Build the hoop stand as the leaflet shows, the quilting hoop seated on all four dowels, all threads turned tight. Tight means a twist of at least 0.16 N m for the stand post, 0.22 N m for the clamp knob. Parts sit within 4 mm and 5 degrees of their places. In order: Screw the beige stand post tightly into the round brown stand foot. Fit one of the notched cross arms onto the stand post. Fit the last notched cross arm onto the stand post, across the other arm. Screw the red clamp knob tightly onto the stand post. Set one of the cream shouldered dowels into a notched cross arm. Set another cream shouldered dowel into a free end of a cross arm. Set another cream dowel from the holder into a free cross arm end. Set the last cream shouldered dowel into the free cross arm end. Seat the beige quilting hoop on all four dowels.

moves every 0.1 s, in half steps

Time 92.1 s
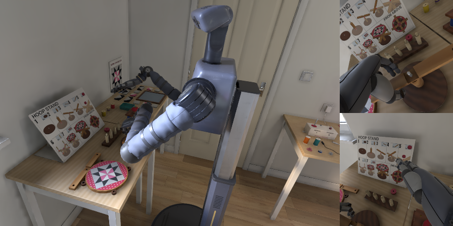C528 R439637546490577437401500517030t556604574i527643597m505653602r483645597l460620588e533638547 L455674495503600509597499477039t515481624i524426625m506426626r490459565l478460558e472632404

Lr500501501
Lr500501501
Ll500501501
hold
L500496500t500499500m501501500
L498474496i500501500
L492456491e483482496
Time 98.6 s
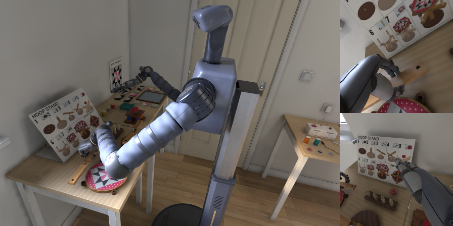C528 R439637546490577437401500517033t562599578i527641600m505652603r483643600l460620589e533638547 L408686454501600506598500482024t515473624i523434625m505434625r490457556l478458551e467622374

Rt499425543i498472521m502465520r505411506l511440511 L500500500
Rt456411539i498474516m502465516r507412465l517423481
Rt441429520i499482509m501475507r505447450l513446460
Rt459458503i499491504l510481462
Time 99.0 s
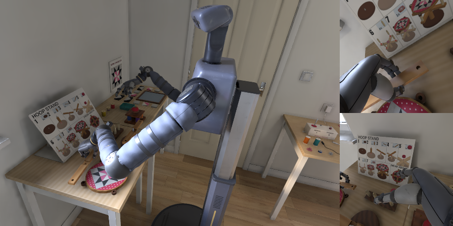C528 R439637546490577437401500517090t537505626i524609623m507611625r490542581l475540577e533638547 L408686454501600506598500482024t515473624i523434625m505434625r490457556l478458551e467622374

Rt481482497r500498490l505499483
Rt492494498r500500494l501500494
hold
R503494488493502499500t497509501i500488501m500491500 L505486502506498498500
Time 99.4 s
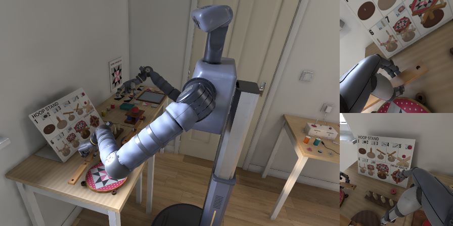C528 R439637546490577437401500517096t516488623i524606624m507607625r490540567l479539560e533638547 L408686454501600506598500482024t515473624i523434625m505434625r490457556l478458551e467622374

R508482464481506497500t499516501i500485501m500487500 L511460506517496493500
R513470444470508496500t500515501i500487500m500487500 L517438510526496489500t502468488
R516466432465510495500t500512500i500488500m500487500 L520426511532496488500
R517466429463510494500t500513500i500487500m500488500 L521424513534496487500e503482462
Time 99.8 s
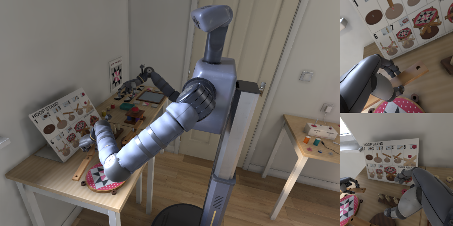C528 R441631535487564424403507522070t515505624i524589625m506591625r490540566l478539559e534642542 L411675456507597523599496484024t515473624i523434625m505434625r490457556l478458551e468620368

R515466430463510494500t500507500i500489500m500488500 L522424515535496485500e502480464
R516466432463510494500t500505500i500495500m500495500 L521422517535496485500
R516466432463510494500t500503500i500498500m500495500 L522424516533494486500
R515466430463510494500t500503500i500499500m500496500e523516464 L523424514533494486500
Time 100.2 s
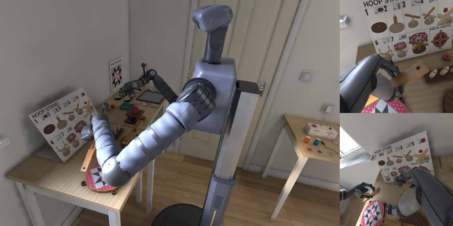C528 R444623520483541411405517526051t515514624i523578625m506581625r490540566l478539559e536647531 L416658461516587547599490486024t514473624i523434625m505434625r490457556l478458551e469617361

R515466430463510494500t500501500i500498500m500499500e537512484 L522424515533496486500
R517466429463510494500t501511498i500493499m500495499r500500498l501500499e543510492 L522424516536496487500
R517466429463510494500t500505500i500498500m500498500r500500499l501500500e544510490 L522426516535496485500
R516466432463510494500t500499500i500502500m500500501e543508492 L522426516533496486500
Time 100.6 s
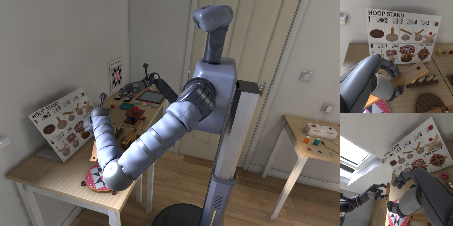C528 R447615504477517404408528527039t516521624i523573625m506576625r490540565l479539559e544649528 L421642465522570568597483486024t514473624i523434625m505434625r490457556l478458551e471616356

R515470435465510495500m500502501r500500501e540506496 L522426516534496487500
R512478451474506496500m500501500e528504499 L522426516535494485500
R506490478e513502501 L522426516535494485500
R501498497496500500500e504500500 L523428518533496486500
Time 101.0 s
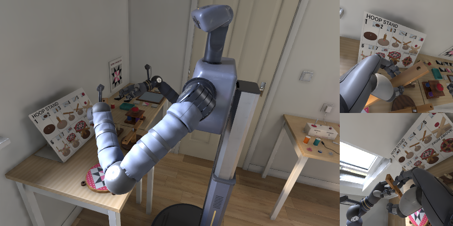C528 R450609494472500404410535526046t515516624i524577625m506577625r490540566l479539559e550650527 L426625469525549584596476485024t514473624i523434625m505434625r490457556l478458551e473616354

L524428520534496487500
L524428520534496487500
L523428518533496486500
L523426518535496485500
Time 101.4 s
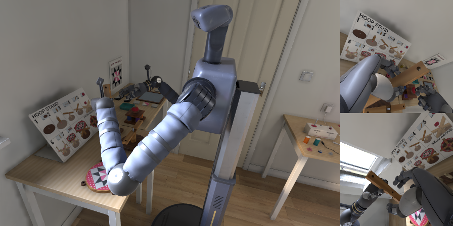C528 R449610494473499404410536525046t515516624i524577625m506577625r490540566l479539559e550650527 L431608473526524593594471481024t514473624i523434625m505434625r490457556l478458551e474619355

L526426519535494485500
R500500500 L524430520534494487500
L521438519530496489500
L516454513522498490500e502516521
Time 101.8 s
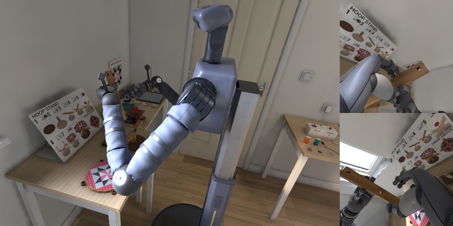C528 R449610494473499404410536525046t515516624i524577625m506577625r490540566l479539559e550650527 L436593477524499597591467477024t514473624i523434625m505434625r490457556l478458551e476625360

L507478506
L500494500
hold
hold
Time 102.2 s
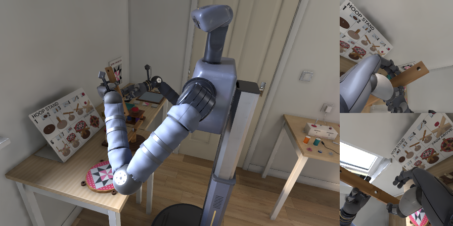C528 R449610494473499404410536525046t515516624i524577625m506577625r490540566l479539559e550650527 L437590478523494597591466476024t514473624i523434625m505434625r490457556l478458551e476625361

R493504475495500504500e502504490
R486510452490498507500e505504491
R485510445491498504500e500502491
R487504455494498502500e497498497
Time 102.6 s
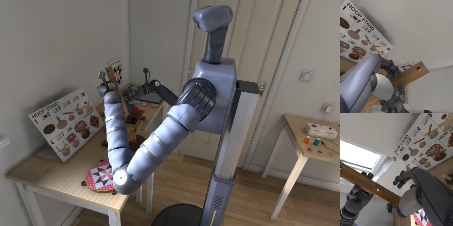C528 R448611488474494404409534523046t515516624i524577625m506577625r490540566l479539559e550650525 L437590478523494597591466476024t514473624i523434625m505434625r490457556l478458551e476625361

R490500461e492498506
R491498465e489500500
R495498478e491502495
hold
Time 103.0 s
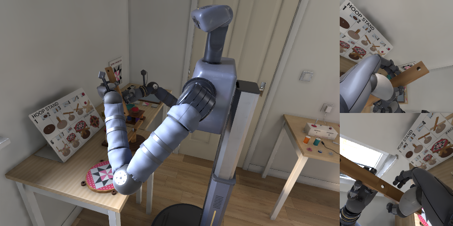C528 R445611479474493404409534522046t515516624i524577625m506577625r490540566l479539559e548650525 L437590478523494597591466476024t514473624i523434625m505434625r490457556l478458551e476625361

hold
Rt500504500i500497500m500496500
Rt500505500i500496500m500495500
Rt500505500i500496500m500495500
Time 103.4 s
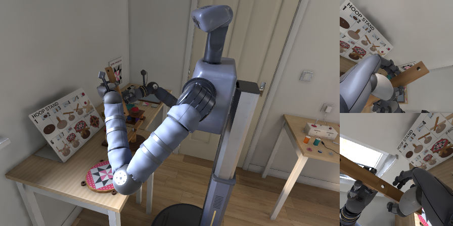C528 R445611479474493404409534522041t515519624i524575625m506574625r490540566l479539559e548650525 L437590478523494597591466476024t514473624i523434625m505434625r490457556l478458551e476625361

Rt500504500i500496500m500495500 Lt504468487i498516495m500516493
Rt500504500i500496500m500495500
Ri500496500m500495500
Rt500503500i500496500m500495500
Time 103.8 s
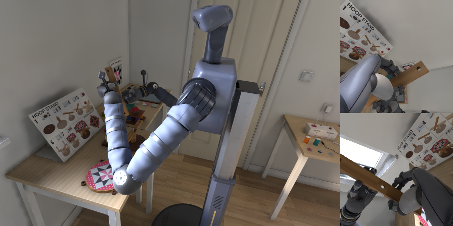C528 R445611479474493404409534522030t515524624i523570625m506568625r490540566l479539559e548650525 L437590478523494597591466476024t515473624i523434625m505434625r490457556l478458551e476625361

Rt500504500i500496500m500495500
Rt500499500i500496500m500501500
Ri500496500m500501499
Rt500506499i500499500m500496499
Rt501516497i499496499m500492498r500500497l500500498
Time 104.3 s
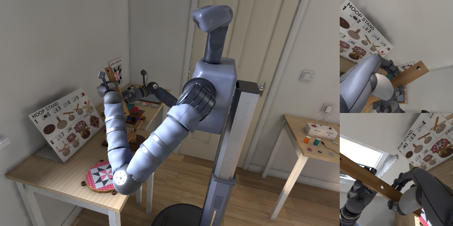C528 R445611479474493404409534522028t515523624i524566625m506566625r490540566l479539559e548650525 L437590478523494597591465476024t515473624i523434625m505434625r490457556l478458551e476625361

Rt502523493i499492497m499489496
Rt502523493i499490497m499488496r500500497l500500497
Rt502523493i499489497m499487495r500500497
Rr500500497l501501498
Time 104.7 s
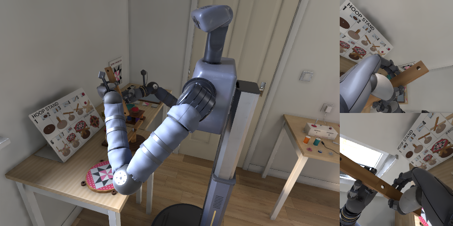C528 R445611479474493404409534522025t515526624i524566625m506565625r490540562l479540556e548650525 L437590478523494597591466476024t515473624i523434625m505434625r490457556l478458551e476625361

Rr500500497l501501498
Rr500500497l500501498
hold
Rr500501497l500500498 Lt502476491i499513496m500512495
Lt501491498i500504499m500504499
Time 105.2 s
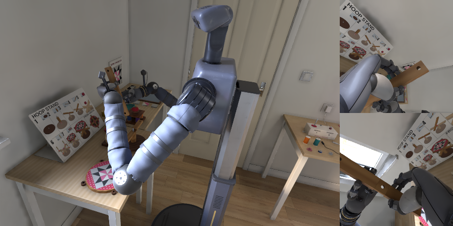C528 R445611479474493404409534522025t515526624i524566625m506565625r490540559l478541553e548650525 L437590478523494597591466476024t515473624i523434625m505434625r490457556l478458551e476625361

Rl500501498 Lt500501500i500499500m500499500
Lt500502500i500498500m500498500
Rr500501499l500501499 Lt500503500i500497500m500497500
Lt500503500i500496500m500496500
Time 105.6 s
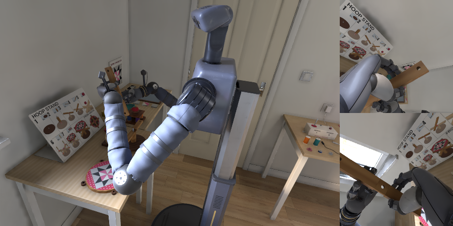C528 R445611479474493404409534522025t515526624i524566625m506565625r490541557l478542552e548650525 L437590478523494597591466476029t515476624i523431625m505431625r490457556l478458551e476625361

Lt500507500i500492500m500493500r500502504l500502503
Rr499501499 Li501495500m501495500l500501503
R500498500 Lt500503500m501497500r500502507l501502506
Lr500500504l501501503
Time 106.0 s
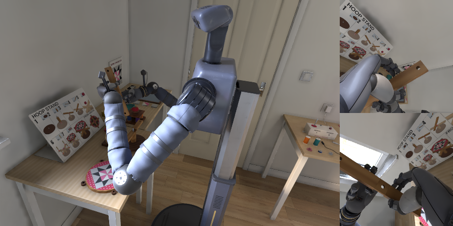C528 R445611479474493404409534522025t515526624i524566625m506565625r490542556l478542551e548650525 L437590478523494597591466476042t515482624i523425625m506425625r490459559l478459553e476625361

L501500497r500500504
L498502479l500500502
L491502460r500500502
L488502448r500500502
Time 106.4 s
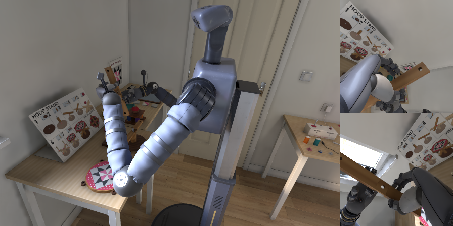C528 R445611480474493404409534522025t515526624i524566625m506565625r489542556l478542551e548650525 L436590474523494597591465476042t515482624i524425625m506425625r490459564l478460558e477623357

L489502450l500500502
L493502468r500501501
hold
Ll501501500
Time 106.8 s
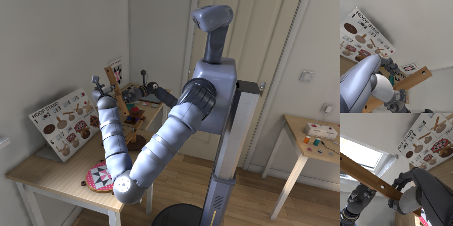C528 R445611479474493404409534522025t515526624i524566625m506565625r489542556l478542551e548650525 L434590466523494597591466476042t515482624i524425625m506425625r490460566l478460559e480620350

hold
hold
hold
R500512504508490508500 L493514483492498506500
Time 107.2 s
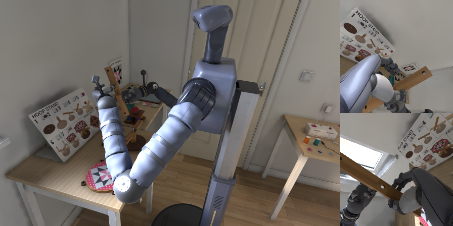C528 R445611479474493404409534522025t515526624i524566625m506565625r489542556l478542551e548650525 L434590467523494597591466476042t515482624i524425625m506425625r490460566l479461559e480620350

R498524512518482516500 L485530470481498511500
R497528519521478519500 L479544461473498514500
R497528519521476519500 L477548458470498515500
R498528516521476519500 L476550454468498516500
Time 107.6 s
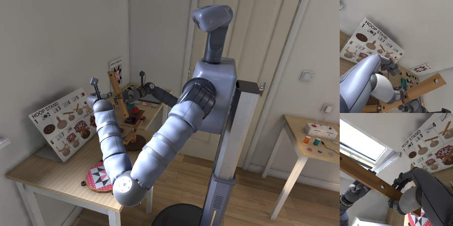C528 R445616482489504401403520511025t515526624i524566625m506565625r489542556l478542551e546647535 L430599459521513597594471483042t515482624i524425625m506425625r490460566l479461559e481614343

R499526513522476521500 L476550454467498514500
R499526513522476521500 L476550456469496514500
R497526514521478519500 L476550456470496515500
R500526515521478519500 L476552456468498516500
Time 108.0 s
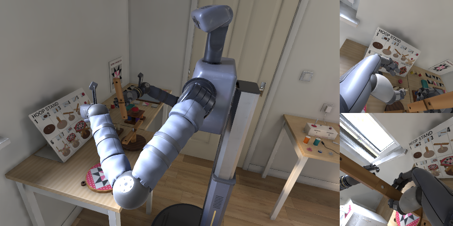C528 R446622485503517402400506498025t515526624i524566625m506565625r489542556l478542551e542644541 L425610451517534592597477491042t515482624i524425625m506425625r490460566l479461559e483608337

R500526515522476521500 L476552456468498516500
R499526513522476521500 L477550458468498516500e504480485
R499526513521476519500 L477552458468496516500
R499528513521476519500 L476550456468496516500
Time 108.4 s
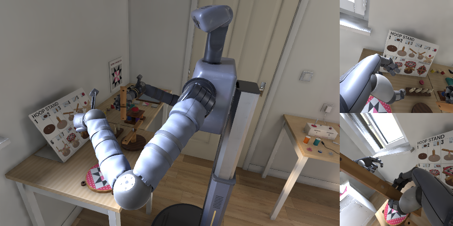C528 R446629488517536408403492478025t515526624i524566625m506565625r489542556l478542551e536641544 L419623440509559580599489497042t515482624i524425625m506425625r490460566l479461559e485604334

R499526513521478519500 L477552458469498514500
R501526513521478519500 L479548461471498513500
R501526513523476518500 L484542468475498513500
R501526513521476519500 L491526480484498509500
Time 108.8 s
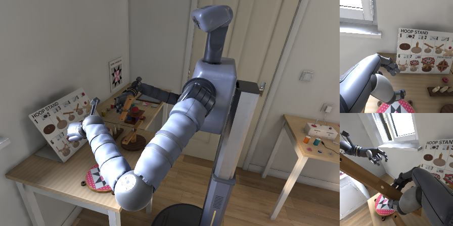C528 R446635491525551418409484463025t515526624i524566625m506565625r489542556l478542551e531638546 L415633432502574568600498500042t515482624i524425625m506425625r490460566l479461559e486603333

R500526511522476521500 L497508493
R500526511522476521500
R501526513521478519500
R501528513521478519500
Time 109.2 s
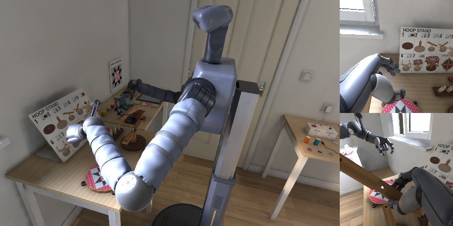C528 R446642495530569434421479442025t515526624i524566625m506565625r489542556l478542551e526635548 L414635430500577564600500500042t515482624i524425625m506425625r490460566l479461559e486603333

R503528512521476519500
R503526512521476519500
R502526510521478519500
R502526510521478519500
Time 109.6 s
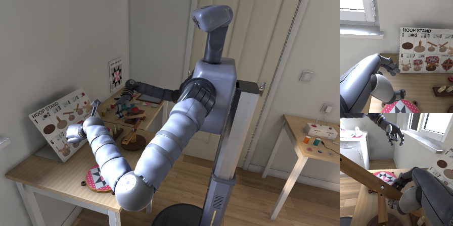C528 R447648497529581449434479428025t515526624i524566625m506565625r489542556l478542551e523632549 L414635430500577564600500500042t515482624i524425625m506425625r490460566l479461559e486604333

R503528512521476519500
R503528512522476521500
R503528512522476521500
R505526511521476519500
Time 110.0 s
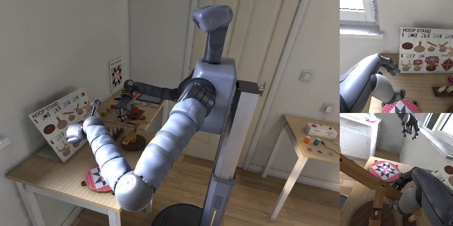C528 R447654500524592468450483415025t515526624i524566625m506565625r489542556l478542551e521630551 L414635430500577564600500500042t515482624i524425625m506425625r490460566l479461559e486604333

R505526511521478519500
R504528509521478519500
R504528509521476519500
R505528511521476519500
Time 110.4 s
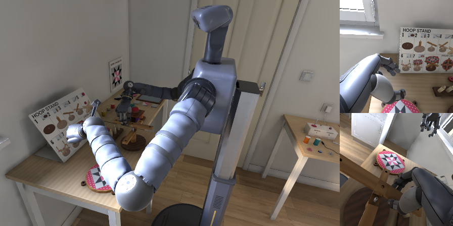C528 R448661503514598486468491406025t515526624i524566625m506565625r489542556l478542551e520629552 L414635430500577564600500500042t515482624i524425625m506425625r490460566l479461559e486604333

R505526511521478517500
R503516507512488512500
R501506502504496505500
hold
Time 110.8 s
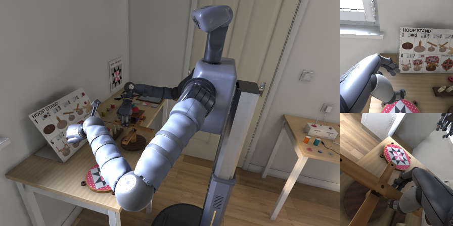C528 R448665506504600499480500402025t515526624i524566625m506565625r489542556l478542551e521629553 L414635430500577564600500500042t515482624i524425625m506425625r490460566l479461559e486604333

hold
R500508500496500495500
R500518500494498492500
R500522500495498493500
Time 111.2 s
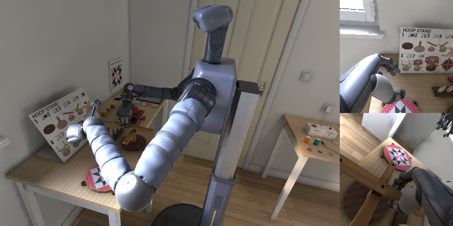C528 R448667506507600497481498402025t515526624i524566625m506565625r489542556l478542551e521629552 L414635430500577564600500500042t515482624i524425625m506425625r490460566l479461559e486604333

R498520501498500496500
R501512502
hold
R500500500
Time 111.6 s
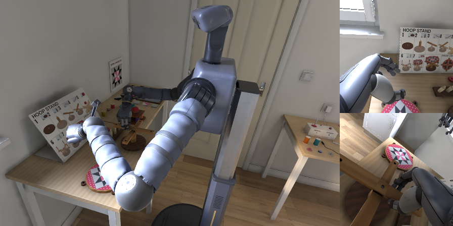C528 R448670506509600496481498402025t515526624i524566625m506565625r489542556l478542551e520630551 L414635430500577564600500500042t515482624i524425625m506425625r490460566l479461559e486604333

hold
R500500500
R500504500
R500508500501500502500
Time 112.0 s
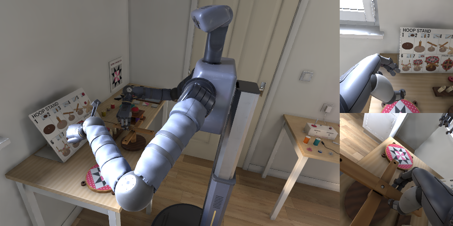C528 R448671506509600496481498402025t515526624i524566625m506565625r489542556l478542551e520630551 L414635430500577564600500500042t515482624i524425625m506425625r490460566l479461559e486604333

R500510496
R499506494
R503504497
R505500502
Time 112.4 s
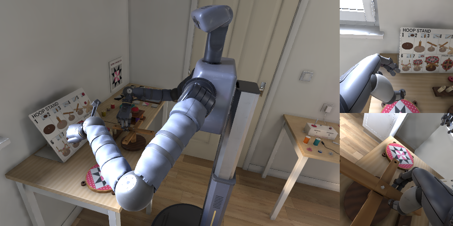C528 R448672505508600497481498402025t515526624i524565625m506565625r489542556l478542551e521630550 L414635430500577564600500500042t515482624i524425625m506425625r490460566l479461559e486603333

R503500507
R500500511
R496500506
R493500499
